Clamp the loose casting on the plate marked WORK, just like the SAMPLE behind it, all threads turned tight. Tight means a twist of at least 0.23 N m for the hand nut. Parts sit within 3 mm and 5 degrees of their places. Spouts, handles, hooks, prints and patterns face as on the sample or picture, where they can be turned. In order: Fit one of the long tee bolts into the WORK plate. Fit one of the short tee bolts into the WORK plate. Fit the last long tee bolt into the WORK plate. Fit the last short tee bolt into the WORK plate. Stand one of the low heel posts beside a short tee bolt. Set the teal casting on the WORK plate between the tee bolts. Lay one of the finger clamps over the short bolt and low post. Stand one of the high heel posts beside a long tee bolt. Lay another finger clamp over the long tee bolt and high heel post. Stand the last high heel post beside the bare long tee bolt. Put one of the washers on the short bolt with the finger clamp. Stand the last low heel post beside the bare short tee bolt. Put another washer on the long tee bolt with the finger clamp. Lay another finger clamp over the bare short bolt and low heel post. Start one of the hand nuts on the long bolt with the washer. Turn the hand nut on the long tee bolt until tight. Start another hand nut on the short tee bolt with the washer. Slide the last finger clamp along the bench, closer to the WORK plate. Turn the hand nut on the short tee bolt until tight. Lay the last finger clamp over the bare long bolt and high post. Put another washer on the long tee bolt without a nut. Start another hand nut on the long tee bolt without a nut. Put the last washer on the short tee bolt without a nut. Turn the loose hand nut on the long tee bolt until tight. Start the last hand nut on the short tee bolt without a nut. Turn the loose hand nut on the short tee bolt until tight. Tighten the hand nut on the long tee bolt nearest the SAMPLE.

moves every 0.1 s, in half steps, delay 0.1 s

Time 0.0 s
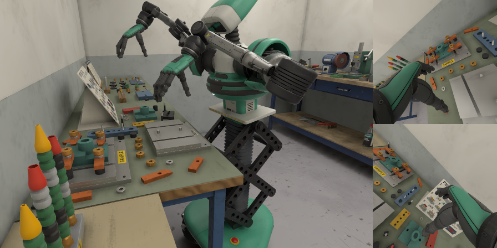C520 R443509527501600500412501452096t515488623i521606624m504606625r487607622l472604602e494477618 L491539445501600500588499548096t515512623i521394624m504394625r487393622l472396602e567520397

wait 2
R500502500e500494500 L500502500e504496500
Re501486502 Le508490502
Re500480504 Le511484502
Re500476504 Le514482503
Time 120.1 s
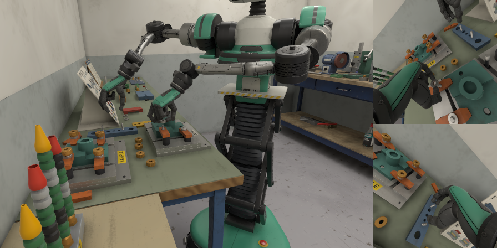C520 R427560485500600500407501462038t515520624i524573626m506574626r490540566l478539559e465482574 L480570457501600500595499532010t517471606i518436608m506455562r490457556l478458551e581515428

L502512499
L500514500
L500512500
L500510500
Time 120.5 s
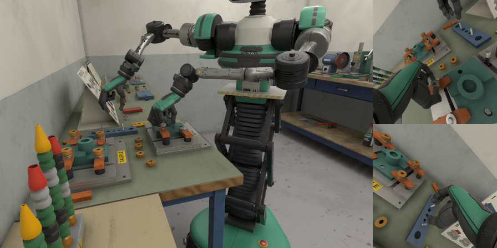C520 R427560485500600500407501462038t515520624i524573626m506574626r490540566l478539559e465483574 L480573457501600500595499532010t517471606i518436608m506455562r490457556l478458551e581518429

L500508500
L500506500t499497498i501506497
L500504500t500499499i501502499
L500504500t500501500i500499500
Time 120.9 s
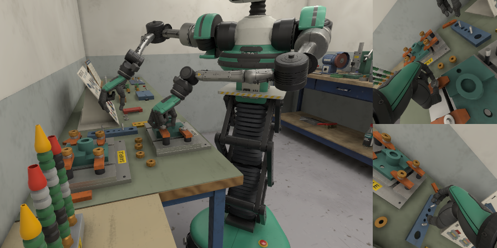C520 R427560485500600500407501462038t515520624i524573626m506574626r490540566l478539559e465483574 L480574457501600500595499532010t516471606i518436608m506455562r490457556l478458551e581518429

Lt500502500i500499500
Lt500503500i500498500
Lt500503500i500498500
Lt499505500i499495500m500500502r500501501l500501501
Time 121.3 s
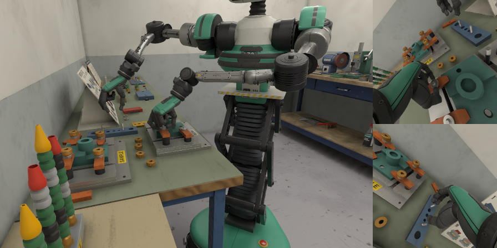C520 R427560485500600500407501462038t515520624i524573626m506574626r490540566l478539559e465483574 L480575457501600500595499532014t517474606i518434608m506455562r490457556l478458551e581519429

Lt500503500m500501506r500501502
Lm500502507r500502506l501502505
R493500497500502500500 L500494500m500501507r500501504l501501504
R474498493500510500500 L500482500m500500506r500501506
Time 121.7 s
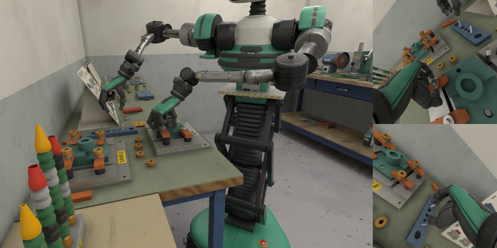C520 R427560485501600500407501463038t515520624i524573626m506574626r490540566l478539559e465483573 L480575457501600500595499532019t516477606i517429608m506457569r490459560l478460554e581518429

R451498487500518500500 L502470499r500501505l501501504
R429500482500524500500 L504456495r500502503
R415500479500528500500 L513450487r500500502
R409500478500530500500 L532452465500502500500r500500501l500500501e534476464
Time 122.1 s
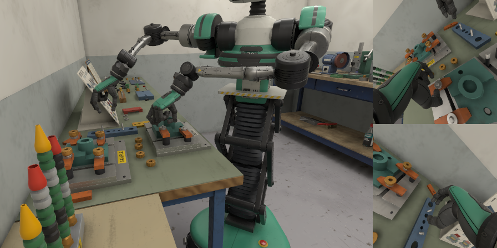C520 R417560482501600500404501474038t515520624i524573626m506574626r490540566l478539559e462487568 L480569457501600500595499532019t517477606i517429608m506457574r490460565l479461558e581516428

R411506477501532502500 L551460446500504500500e556478454
R414516477501532502500 L563476435500506500500e571486454
R419528481499530503500 L566490433502508499500e578492459
R429548489499530503500 L565500432502508499500e582496464
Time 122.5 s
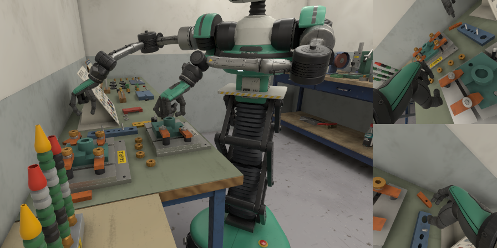C520 R396563477502600500400502500038t515520624i524573626m506574626r490540566l478539559e456498551 L492560445500600500596500529019t517477606i517429608m506457574r490460566l479461559e597512417

R442558495501528502500 L565500432500508500500e580494470
R458554498501524502500 L565500432500508500500e582492476
R476540499499516503500 L560500438500508500500e575490483
R487524501499508503500 L550500451
